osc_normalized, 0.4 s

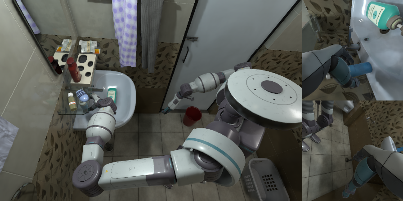R 376 -265 767, 33 -15 -93, 2 99 -15, 119, tips 21 -14 152, 30 130 154, 6 130 155. L 805 253 968, 53 63 -57, -77 64 0, 66, tips 22 -14 153, 29 -101 155, 6 -101 154. Base. Camera 161 502 2008, 26 -48 -84, -78 -61 11

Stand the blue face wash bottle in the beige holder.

[0.000, 0.000, 0.000, 0.000, 0.000, 0.000, -1.00, 0.000, 0.000, 0.000, 0.000, 0.000, 0.000, 0.000, 0.000, 0.000, 0.000, 0.000, 0.000, 0.000, 0.000, 0.000, 0.10, 0.001, -0.027, 0.000, 0.000, 0.043, 0.000, 0.000, 0.043, 0.001, 0.000, 0.000, 0.000]
